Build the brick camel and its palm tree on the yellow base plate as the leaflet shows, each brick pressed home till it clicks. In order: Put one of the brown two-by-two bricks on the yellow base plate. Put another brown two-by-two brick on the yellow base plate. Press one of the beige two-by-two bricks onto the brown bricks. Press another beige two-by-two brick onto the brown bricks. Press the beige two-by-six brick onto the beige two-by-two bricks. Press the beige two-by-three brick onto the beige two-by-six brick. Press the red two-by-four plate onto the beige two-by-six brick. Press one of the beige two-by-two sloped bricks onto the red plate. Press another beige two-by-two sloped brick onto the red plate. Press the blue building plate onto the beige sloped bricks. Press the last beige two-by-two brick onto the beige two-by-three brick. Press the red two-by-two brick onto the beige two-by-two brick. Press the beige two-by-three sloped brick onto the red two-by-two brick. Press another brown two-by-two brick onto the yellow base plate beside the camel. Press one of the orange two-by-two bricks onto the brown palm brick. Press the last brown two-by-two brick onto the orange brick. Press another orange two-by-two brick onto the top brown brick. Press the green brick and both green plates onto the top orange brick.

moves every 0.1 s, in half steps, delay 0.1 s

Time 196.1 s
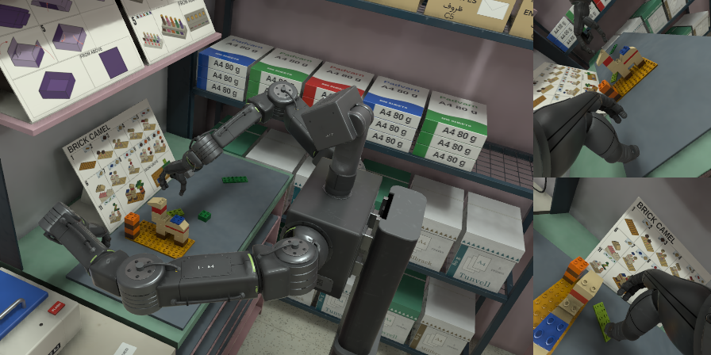C534 R462716538499600500409499542045t512510604i520568605m505567605r492534555l482533550e535649578 L420730476500600500463500407044t512489604i520433605m505433605r492466555l482468549e467680409

R605570560499504498500
R598576555499504498500
R580582544
R559584531501502497500
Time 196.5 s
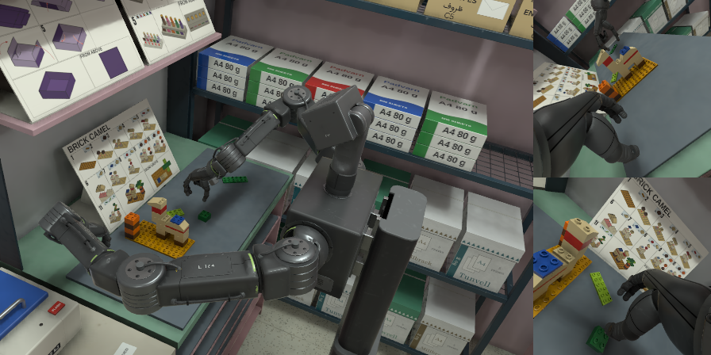C534 R479728549499600500410499544045t512510604i520568605m505567605r492534555l482533550e549655588 L420730476500600500463500407044t512489604i520433605m505433605r492466555l482468549e467680409

R535574517
R516558507
R505534502
hold
